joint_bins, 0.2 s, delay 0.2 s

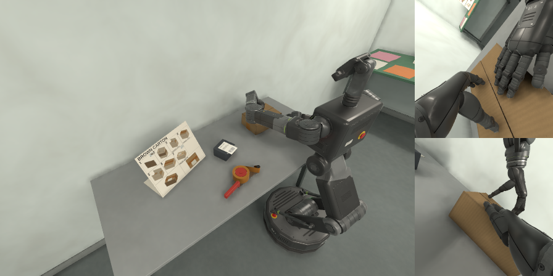R joints 19 21 -47 108 -4 -53 40, 468 -21 853, 35 17 -92, 87 32 39, 30, tips 55 104 74, 27 144 97, 4 154 102, -18 145 98, -39 123 85. L joints 81 13 -95 54 112 -47 -62, 601 -6 921, 22 1 -97, -4 100 0, 96, tips 15 13 123, 22 -97 127, 4 -107 125, -13 -106 121, -29 -105 102. Torso joints 346. Base. Camera -394 950 1876, 67 -32 -67, -50 -86 -8

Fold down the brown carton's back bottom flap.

127 128 128 132 125 126 128 73 128 128 128 128 128 128 128 128 128 128 128 128 128 128 128 127 128 128 128 128 128 128 255 128 128 128 128 128 129 128 128 128 128 128 128 128 128 128 128 128 128 128
